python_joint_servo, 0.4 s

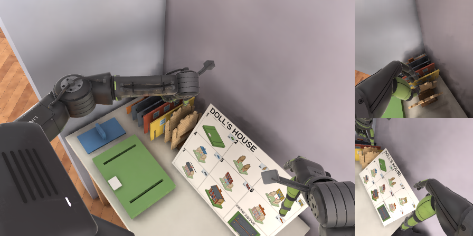R joints -2 80 45 124 86 -99 27, 346 -408 1138, 0 0 -100, 100 0 0, 96, tips 15 -12 123, 23 106 124, 6 106 125, -10 40 66, -21 39 60. L joints 90 -7 -90 54 58 -95 127, 611 -53 987, 17 -25 -95, -47 -87 14, 19, tips 15 -29 124, 24 -63 125, 6 -64 126, -10 -40 66, -21 -39 59. Torso joints 423. Base. Camera 7 -214 1744, 56 16 -81, 36 -93 7
right.servo_j([-0.031, 1.395, 0.778, 2.167, 1.508, -1.725, 0.474])
right.gripper.move(0.096)
right.move_thumb(0.015, -0.012, 0.123)
right.move_index(0.023, 0.106, 0.124)
right.move_middle(0.006, 0.106, 0.125)
right.move_ring(-0.010, 0.040, 0.066)
right.move_little(-0.021, 0.039, 0.060)
left.servo_j([1.577, -0.123, -1.568, 0.940, 1.015, -1.650, 2.221])
left.gripper.move(0.019)
left.move_thumb(0.015, -0.029, 0.124)
left.move_index(0.024, -0.063, 0.125)
left.move_middle(0.006, -0.064, 0.126)
left.move_ring(-0.010, -0.040, 0.066)
left.move_little(-0.021, -0.039, 0.059)
torso.move(0.423)
base.move(0.000, 0.000, 0.000)

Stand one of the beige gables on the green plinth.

right.servo_j([-0.031, 1.394, 0.778, 2.167, 1.508, -1.725, 0.473])
right.move_ring(-0.010, 0.040, 0.067)
left.servo_j([1.569, -0.122, -1.571, 0.944, 1.007, -1.645, 2.227])
left.gripper.move(0.018)
left.move_thumb(0.015, -0.031, 0.125)
left.move_index(0.024, -0.063, 0.126)
left.move_middle(0.006, -0.063, 0.126)
